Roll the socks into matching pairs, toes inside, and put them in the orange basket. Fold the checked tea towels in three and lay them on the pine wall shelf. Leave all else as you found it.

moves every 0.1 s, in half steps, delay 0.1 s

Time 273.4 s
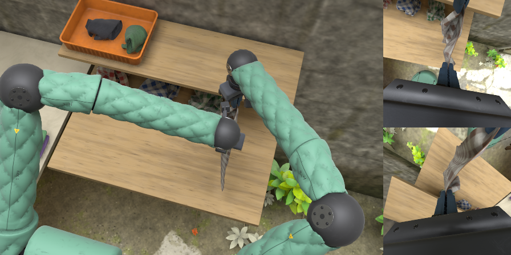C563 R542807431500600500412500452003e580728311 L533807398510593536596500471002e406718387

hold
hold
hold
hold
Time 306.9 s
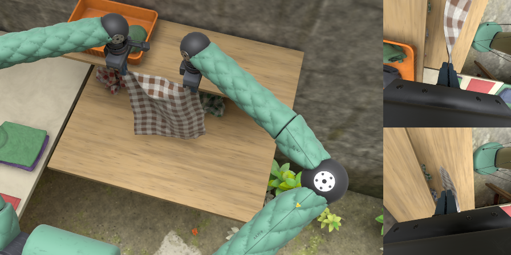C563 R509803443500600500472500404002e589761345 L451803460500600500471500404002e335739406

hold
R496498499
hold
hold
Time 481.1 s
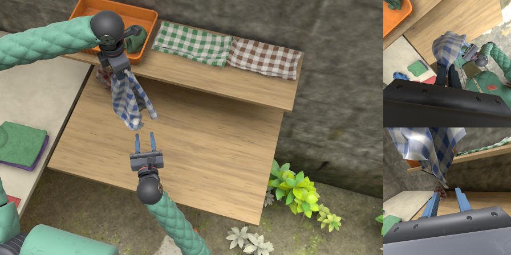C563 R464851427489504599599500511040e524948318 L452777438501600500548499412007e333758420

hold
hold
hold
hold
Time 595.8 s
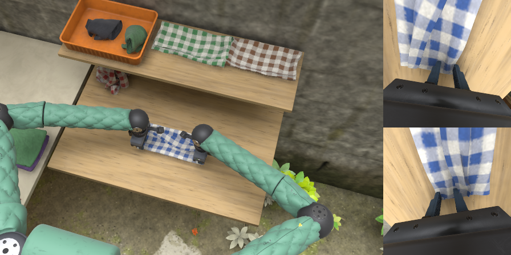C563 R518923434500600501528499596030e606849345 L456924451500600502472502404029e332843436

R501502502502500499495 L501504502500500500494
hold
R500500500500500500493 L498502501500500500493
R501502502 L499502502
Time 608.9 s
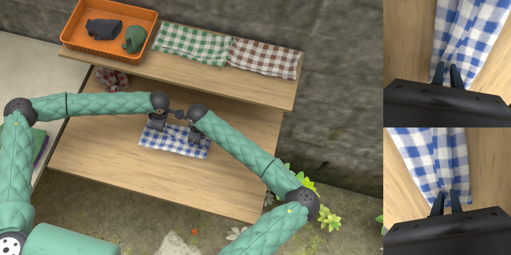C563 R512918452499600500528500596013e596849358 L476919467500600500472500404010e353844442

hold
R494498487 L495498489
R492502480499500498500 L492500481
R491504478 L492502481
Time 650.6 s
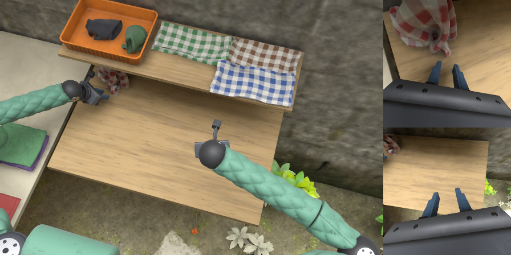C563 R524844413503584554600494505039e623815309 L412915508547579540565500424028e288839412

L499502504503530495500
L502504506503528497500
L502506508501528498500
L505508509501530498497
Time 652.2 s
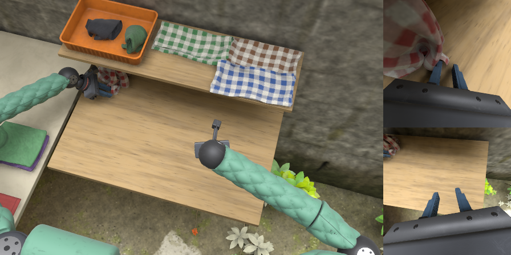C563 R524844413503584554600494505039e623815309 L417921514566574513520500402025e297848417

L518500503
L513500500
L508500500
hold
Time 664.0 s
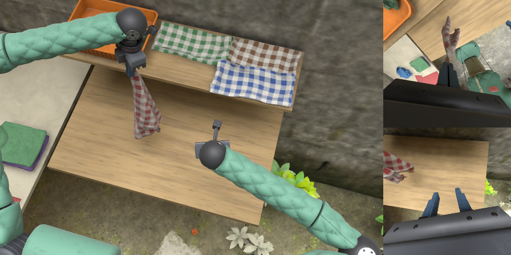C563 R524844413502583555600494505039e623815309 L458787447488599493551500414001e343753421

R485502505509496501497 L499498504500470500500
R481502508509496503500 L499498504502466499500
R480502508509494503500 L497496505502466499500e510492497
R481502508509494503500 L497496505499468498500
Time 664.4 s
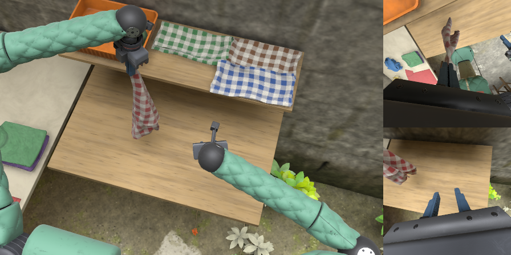C563 R521845414499580560600496508036e623816309 L459787448489599491568501427001e344752420

R481502508509496503500 L499494502499466498500
R481500508509496503500 L497498505500466500500
R480502508509496501500 L497498505500466500500
R480502508511496501497 L499498504500468500500e510496499
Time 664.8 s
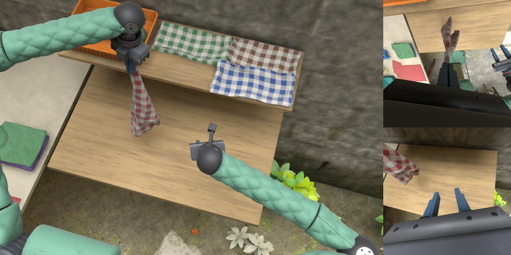C563 R518846416495576565599498511036e623819310 L459787450492599488584500446001e343750419

R478502509511494503500 L499498504502468499500
R478502509509494503500 L499496502502466499500
R478502509509496503500 L499496502500466500500
R478502509509496503500 L497498505500466500500
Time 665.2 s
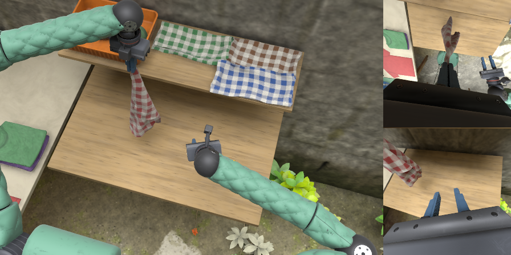C563 R514847419491571570599499514033e623821311 L459787451495599487595501468001e343748417

R476502510509494503500e497510511 L498498507499466498500e508494500
R476502511511494503500 L499496504499466498500
R476500510511496503497 L499496502500466500500
R476502510509496501500 L499498502500466500500
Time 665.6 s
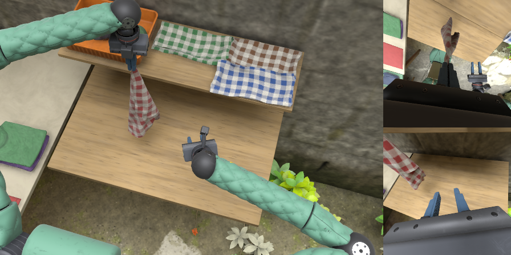C563 R509849421487565574598500518033e622823313 L460787452499599486600500492001e342746416

R476502510509494501500 L499496504502466499500
R476504509509496503500 L497498505502466499500
R474502510509496503500 L499498504500466500500e510492497
R474502510509496501500 L499496504500466500500
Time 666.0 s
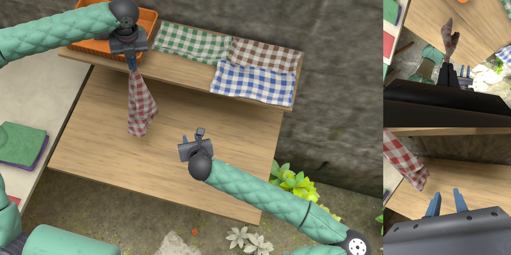C563 R505850423483560578598501521030e621826316 L460787454502599487599500517001e341745414

R474504510509496501500 L499494502500466500500
R472504511509496503500 L499498502500466500500
R471502513509496503500 L499498504500466500500
R471502513509496501500e491516524 L499498504502466499500e510492497
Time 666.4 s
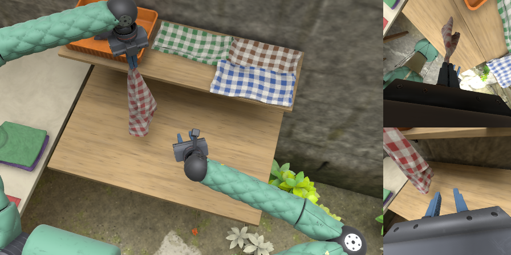C563 R500851426480555581597501524030e620829320 L461787455505599487591501540001e341742412

R471504513509496501500e489514526 L499496504501466498500
R471502513511496501500 L499496502499466498500
R469502514511496503500 L497498503500466500500
R469504514509496503500 L497496505500466500500e513490496
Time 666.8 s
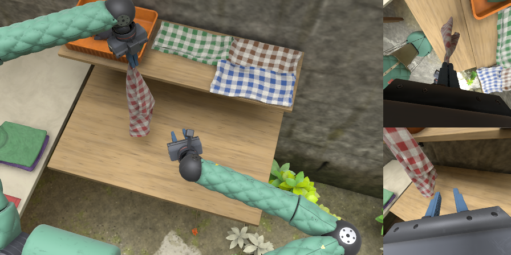C563 R495852429477550584597500526030e618832325 L461787456508599489581500559001e340740410

R469504514509496501500 L499496504500466500500
R469502514509496501500 L499496504500466500500
R467504514509496501500 L499498502502466499500
R467504514509496503500 L497498503502464499500
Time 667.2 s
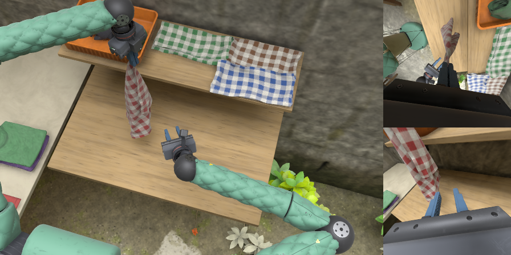C563 R488854432474543586596501529030e615837330 L461787458511599491561500579001e340737407

R465504515509496503497e483524528 L497496503500464500500e515488495
R465504515509496501500 L499496504500466500500
R466502512509496501500 L499496502500468500500e513504509
R472504511507496502500 L499498502500474500500e508518519
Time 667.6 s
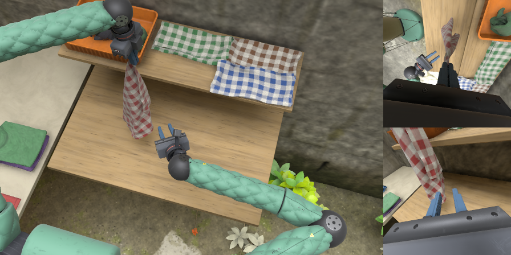C563 R481855436470537588595500532027e612842336 L462787459512599495540500592001e341733404

R480502508505498503500 L497498503500480500500e506520521
R487498504
R494496500502500499500 L497496497500496500500
hold
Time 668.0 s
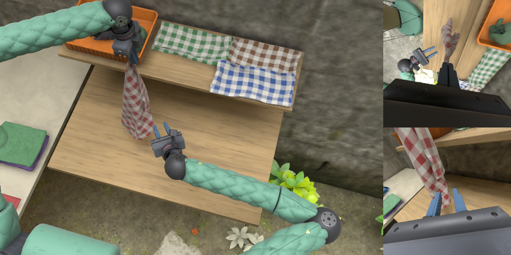C563 R478856438469534589594501533027e610845339 L462787460513599496528500596001e340735405

R499498496
L499498498
R498498499
hold
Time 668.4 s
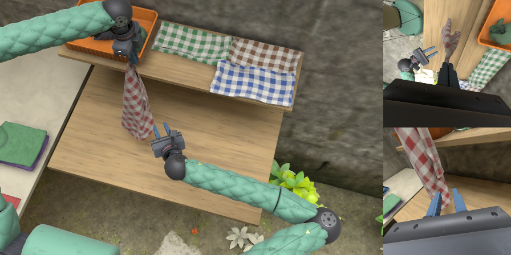C563 R478856438469534589594500533027e610845339 L462787459513599496528500596001e340735405

hold
hold
hold
hold
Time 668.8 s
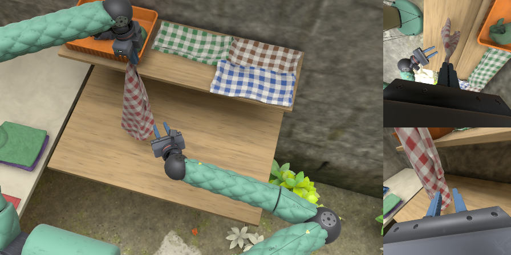C563 R478856438469534589594500533027e609845340 L462787459513599496528500596001e340735406

hold
hold
hold
hold
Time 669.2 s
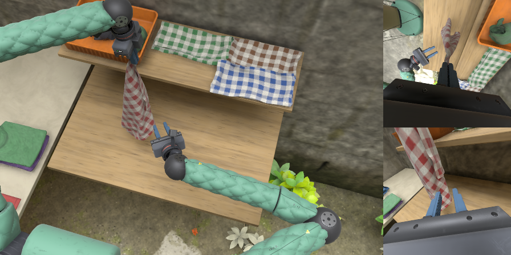C563 R478856438469534589594500533027e609845340 L462787459513599496528500596001e340735406

hold
hold
hold
hold
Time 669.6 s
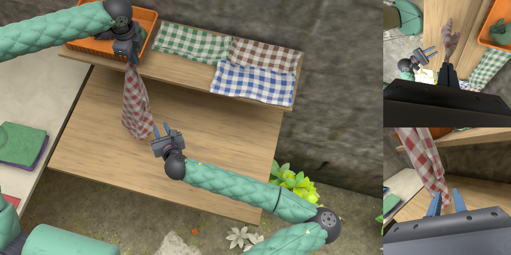C563 R478856438469534589594500533027e609845340 L462787459513599496528500596001e340735406

hold
hold
hold
hold
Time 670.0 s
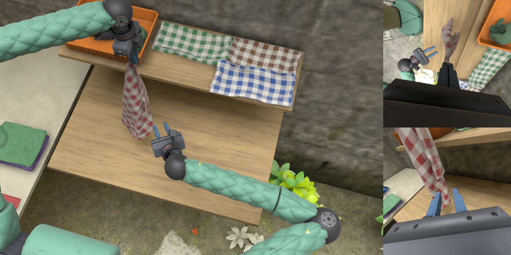C563 R478856438469534589594500533027e609845340 L462787459513599496528500596001e340735406

hold
hold
hold
hold
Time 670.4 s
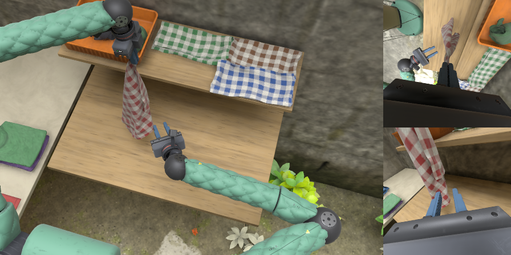C563 R478856438469534589594500533027e609845340 L462787459513599496528500596001e340735406

hold
hold
hold
hold
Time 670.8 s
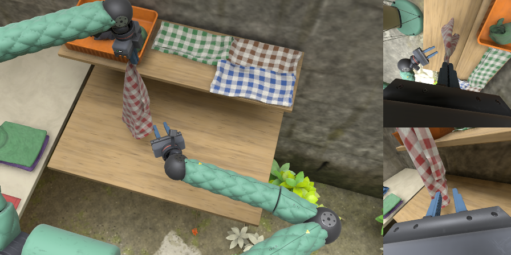C563 R478856438469534589594500533027e609845340 L462787459513599496528500596001e340735406

hold
R494496500500504500500 L497498497500494500500
R489496499500508500500 L497498497502486499500
R485496500502514499500 L497496497502478499500
R482494501502518499497 L497496497500474500500
R480494504502522499500 L498496499500472500500
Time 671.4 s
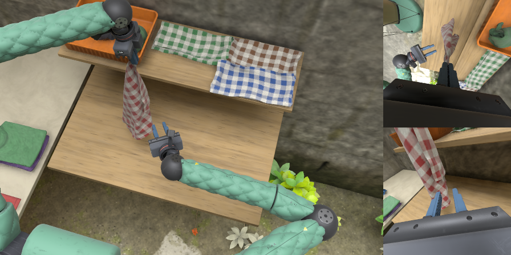C563 R476855438474534590596500528027e607847343 L462787459513599498519500598001e340734404

R482496503500522500500e460514554 L498498499501470498500
R482498503502522499500e461514552 L498498499501470498500
R484496503502522499500e459514550 L497496497500470500500
R485496505502520499500 L499496496500474500500
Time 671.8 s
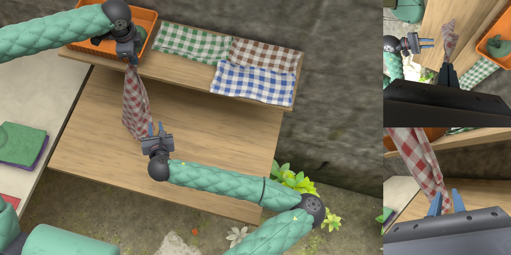C563 R473855439488533594599500513024e599850354 L462787459514599501499500600001e340731402

R485496505502518499500 L499498496500478500500
R485498507501516502500 L499496498500480500500e518490499
R487498506500514500497 L499496498500480500500
R490496507502514499500 L499496496500480500500
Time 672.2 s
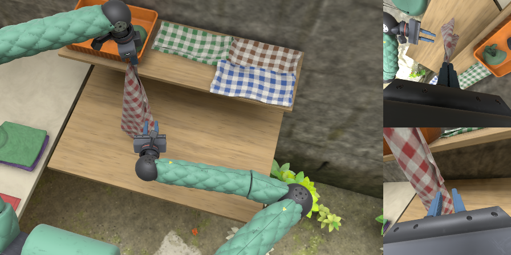C563 R470855441500532595600500500024e591853363 L462787459514599503481500598001e341728399

R488498508502516499497 L501498496500480500500e525486492
R488500510502516499500 L501496496501480502500e539462469
R490498507502514499500 L501496496502482501500e551448455
R495498506502512499500 L501496496502486499500e548456460
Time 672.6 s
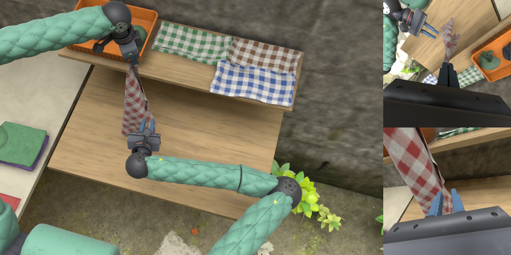C563 R467855443510532594599500489021e584854370 L461787459513599504467500595001e344722394

R497498503500510500500 L501496496500488500500e540472475
L499496498
hold
hold
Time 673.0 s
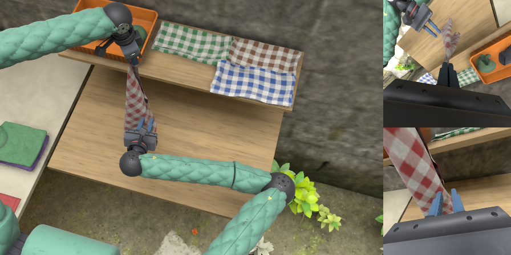C563 R466855444517531594598500482021e579855374 L462787459513599506460500591001e350714385

hold
hold
hold
L501496496
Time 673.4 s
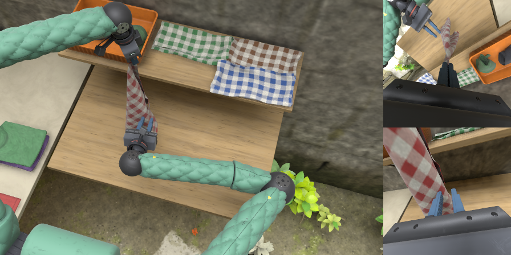C563 R466855444517531593598500482021e579855374 L461787459513599506460500592001e349714385

R499496496 L503496497
L501496498
hold
hold
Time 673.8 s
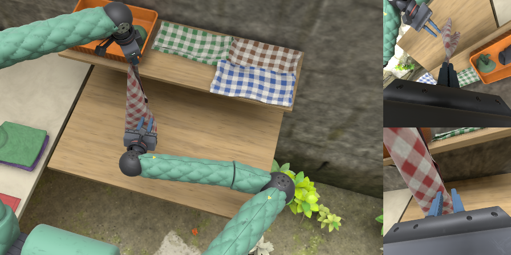C563 R466855444517531594598500483021e579855374 L462787459513599506460500592001e350714385

hold
hold
hold
hold
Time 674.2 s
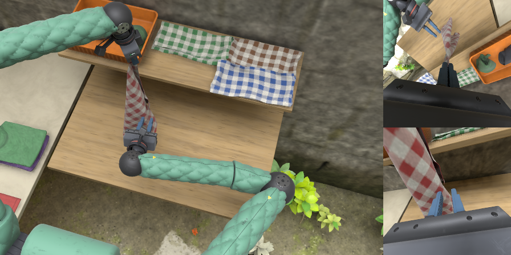C563 R466855444517531593598500482021e579855374 L462787459513599506460500592001e349714385

hold
hold
hold
hold
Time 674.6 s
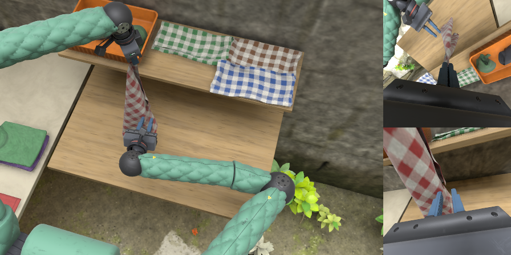C563 R466855444517531593598500482021e579855374 L462787459513599506460500592001e349714385

hold
hold
hold
hold
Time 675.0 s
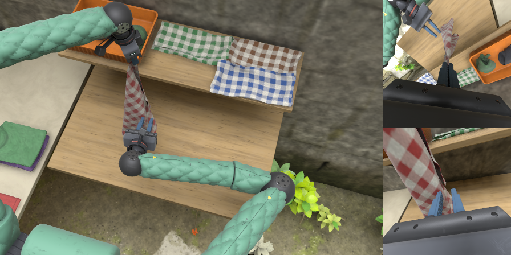C563 R466855444517531593598500482021e579855374 L462787459513599506460500592001e349714385

hold
hold
hold
hold
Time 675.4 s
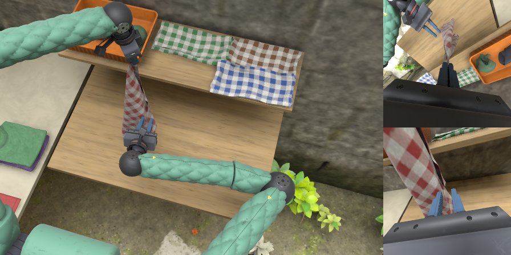C563 R466855444517531593598500482021e579855374 L462787459513599506460500592001e349714385

hold
hold
hold
hold
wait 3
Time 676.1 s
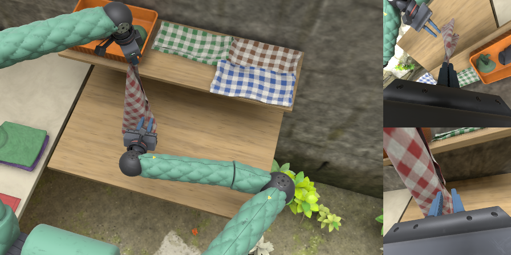C563 R466855444517531593598500482021e579855374 L462787459513599506460500592001e349714385

hold
hold
hold
hold
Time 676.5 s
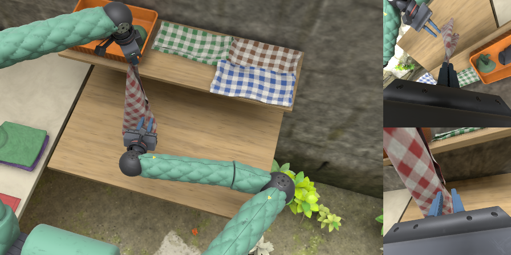C563 R466855444517531593598500482021e579855374 L462787459513599506460500592001e349714385

hold
hold
hold
hold
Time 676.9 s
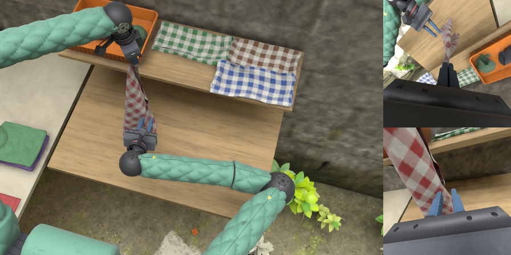C563 R466855444517531593598500482021e579855374 L462787459513599506460500592001e349714385

hold
hold
hold
hold
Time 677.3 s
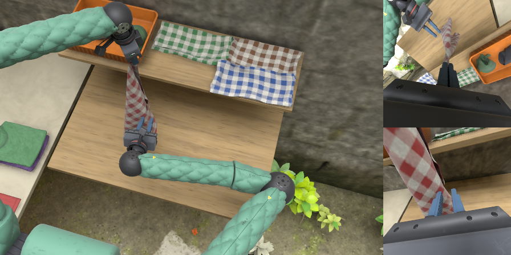C563 R466855444517531593598500482021e579855374 L462787459513599506460500592001e349714385

hold
hold
hold
hold
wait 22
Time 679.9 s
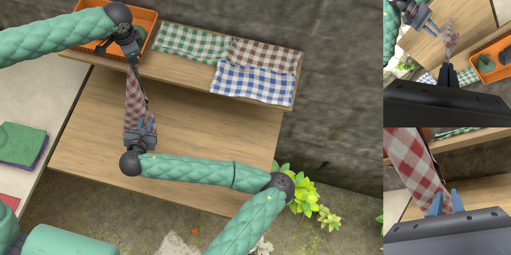C563 R466855444517531593598500482021e579855374 L462787459513599506460500592001e349714385

hold
hold
hold
hold
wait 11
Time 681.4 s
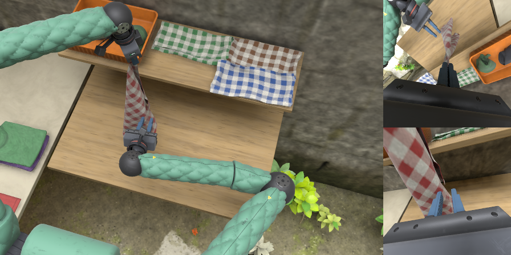C563 R466855444517531593598500482021e579855374 L462787459513599506460500592001e349714385

hold
hold
hold
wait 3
R504498501500492500500
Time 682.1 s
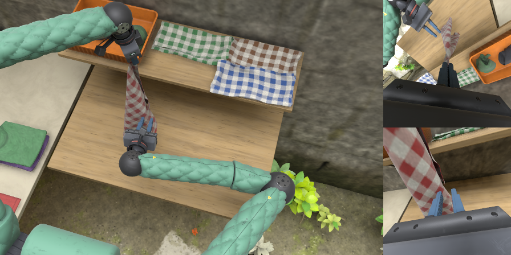C563 R466855444517531593598500482021e579855374 L462787459513599506460500592001e349714385

R508498506501482502500e538494466
R511498507501480502500e545488461
R511496507502478499497e542490460
R509498508502478499500e542494458
